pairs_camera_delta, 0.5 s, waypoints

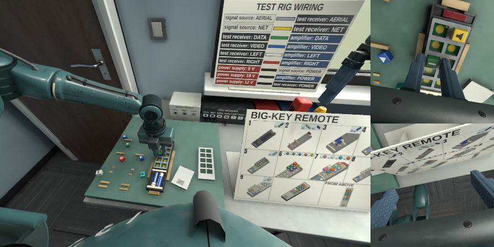R 346 -47 269, -1 72 69, 99 9 -8, 110. L -97 110 518, -1 73 68, 99 9 -8, 24. Base. Camera 496, 0 -73 -68

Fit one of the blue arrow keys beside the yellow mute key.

L: position x=-19 y=-25 z=-8 rotation rx=+0.0 ry=+6.6 rz=+6.2 | base forward=+0 left=+0 turn_left=+0.0
